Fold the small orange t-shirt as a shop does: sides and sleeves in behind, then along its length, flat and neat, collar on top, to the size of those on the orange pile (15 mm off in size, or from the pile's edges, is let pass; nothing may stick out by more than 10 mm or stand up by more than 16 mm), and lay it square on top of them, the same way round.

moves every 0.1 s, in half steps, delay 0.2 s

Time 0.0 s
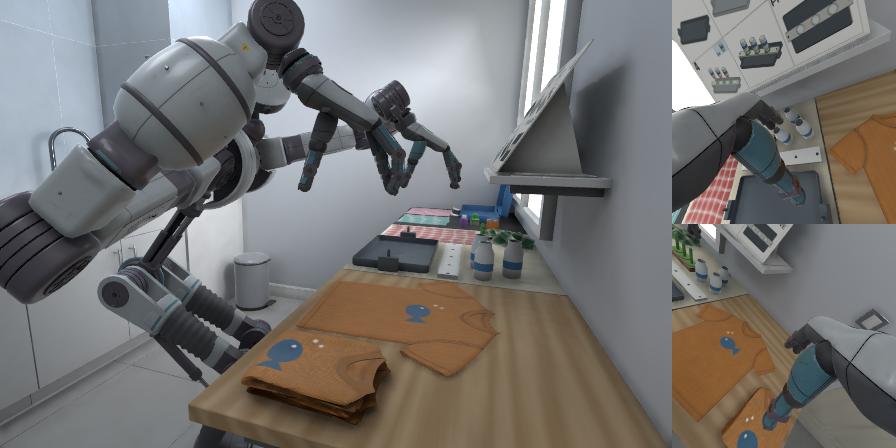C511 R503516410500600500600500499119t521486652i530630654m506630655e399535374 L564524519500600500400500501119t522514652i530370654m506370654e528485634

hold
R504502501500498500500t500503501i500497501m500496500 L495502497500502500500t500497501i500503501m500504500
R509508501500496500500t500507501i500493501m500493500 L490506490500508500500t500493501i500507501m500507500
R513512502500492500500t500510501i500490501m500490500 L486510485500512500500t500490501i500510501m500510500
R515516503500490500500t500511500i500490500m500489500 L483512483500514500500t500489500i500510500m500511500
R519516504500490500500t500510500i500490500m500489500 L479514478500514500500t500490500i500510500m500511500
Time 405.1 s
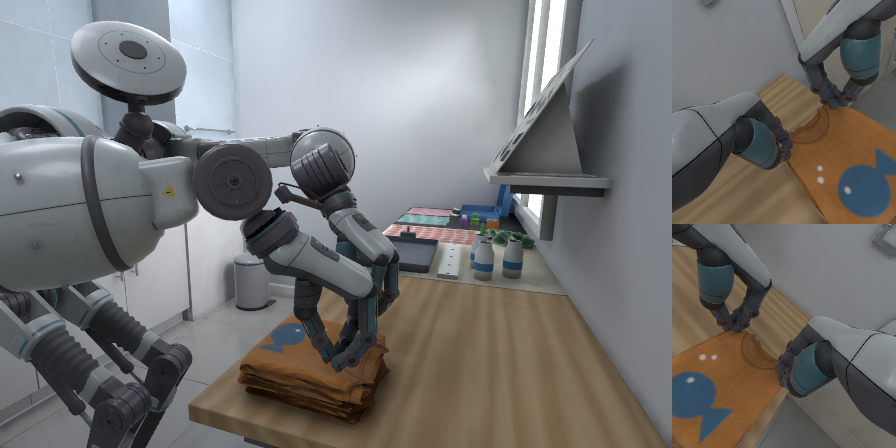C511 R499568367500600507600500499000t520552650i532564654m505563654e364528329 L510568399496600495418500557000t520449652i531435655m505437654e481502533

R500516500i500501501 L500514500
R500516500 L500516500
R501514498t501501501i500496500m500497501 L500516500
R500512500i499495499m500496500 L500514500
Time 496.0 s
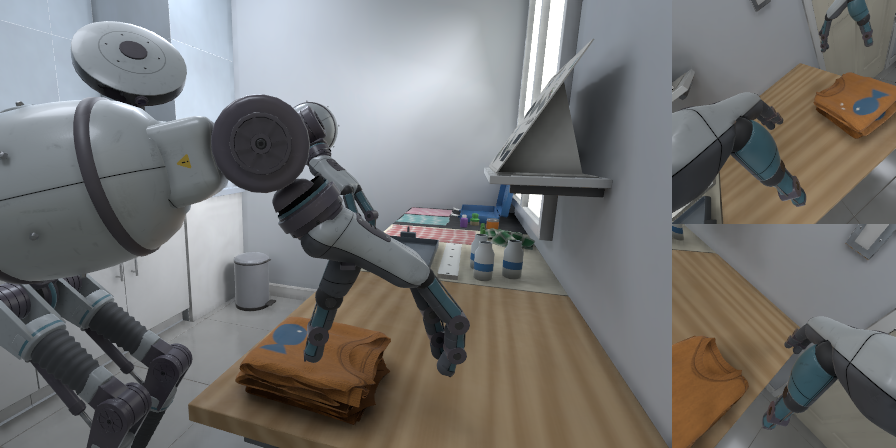C511 R510557350500600507600500499119t522486652i530630653m505630655e374527331 L497546450496600494418500557119t522514652i530370653m506370654e475487585

R465478476
R464476475
R459474474
R456474472500500500500
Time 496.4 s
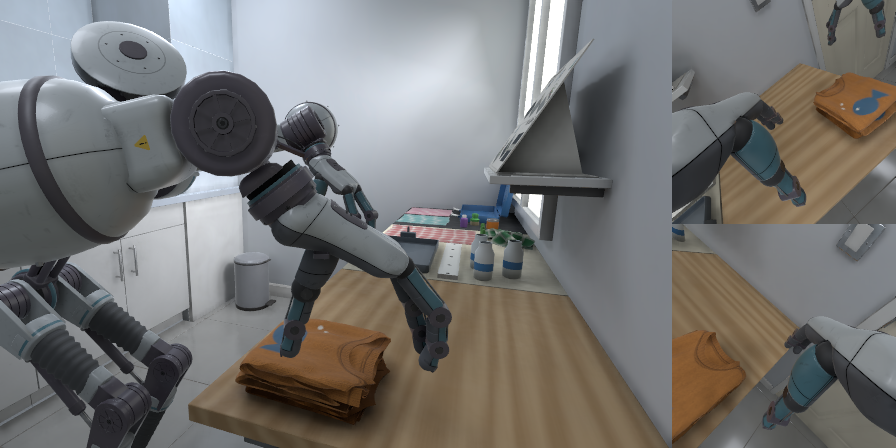C511 R503552345500600507600500499119t522486652i530630653m505630655e368524329 L497546450496600494418500557119t522514652i530370653m506370654e475487585

R456472469
R457472470
R459474474
R462476474
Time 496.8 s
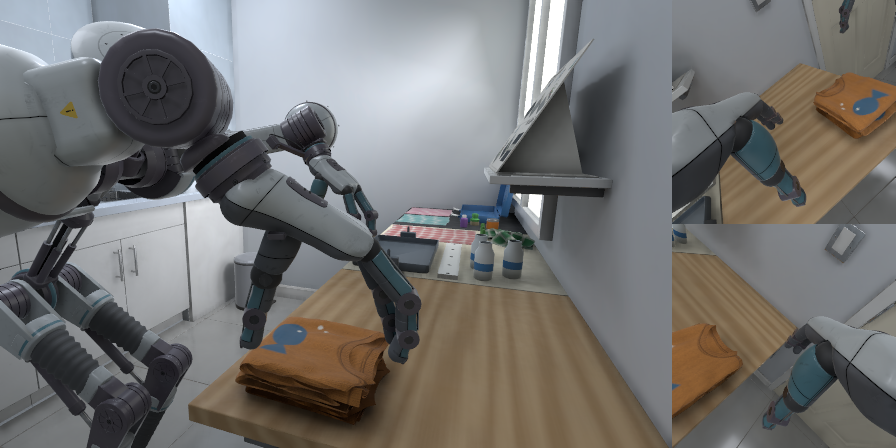C511 R494547339500600507600500499119t522486652i530630653m505630655e359520328 L497546450496600494418500557119t522514652i530370653m506370654e475487585

R465478476
R469480478
R475484483
R482488488
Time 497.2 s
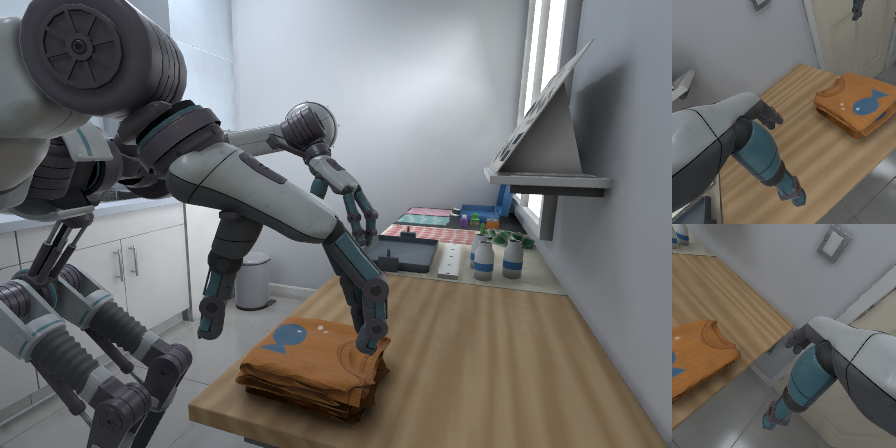C511 R486542334500600507600500499119t522486652i530630653m505630655e351516327 L497546450496600494418500557119t522514652i530370653m506370654e475487585

R490494493
hold
R500500500
hold
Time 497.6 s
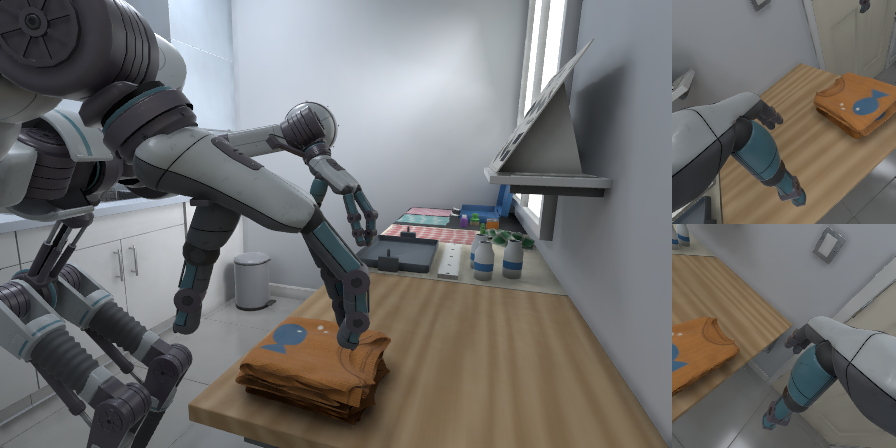C511 R483540332500600507600500499119t522486652i530630653m505630655e347515327 L497546450496600494418500557119t522514652i530370653m506370654e475487585

hold
hold
hold
hold
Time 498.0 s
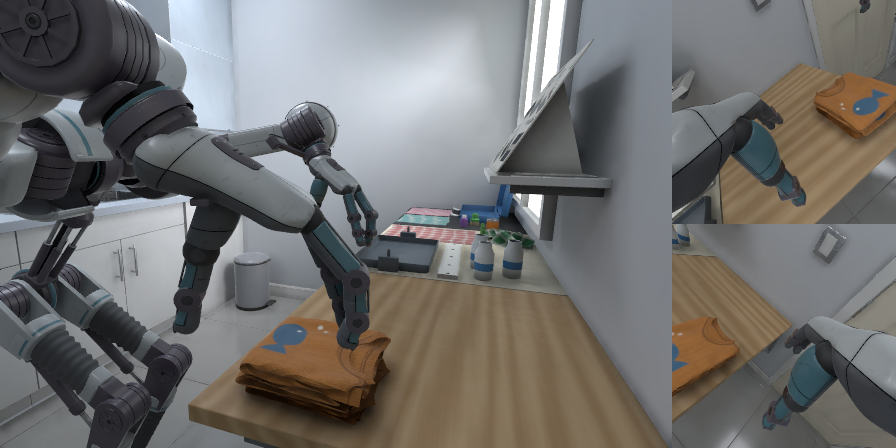C511 R483540332500600507600500499119t522486652i530630653m505630655e347515327 L497546450496600494418500557119t522514652i530370653m506370654e475487585

hold
hold
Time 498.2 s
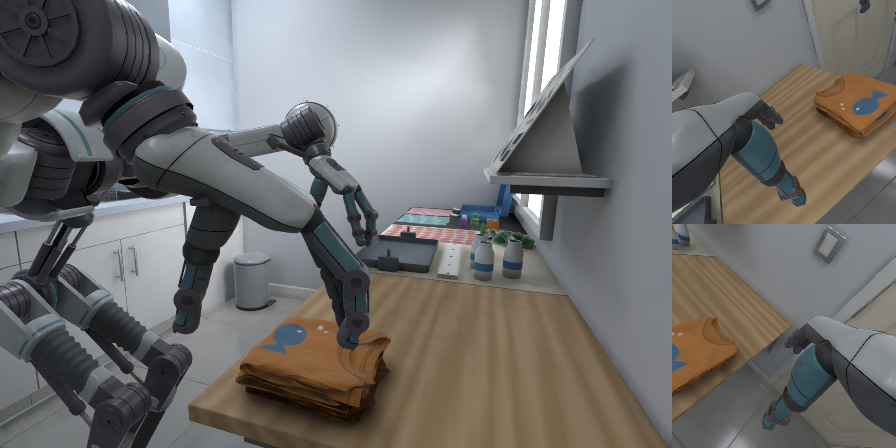C511 R483540332500600507600500499119t522486652i530630653m505630655e347515327 L497546450496600494418500557119t522514652i530370653m506370654e475487585

hold
hold
hold
hold
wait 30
done
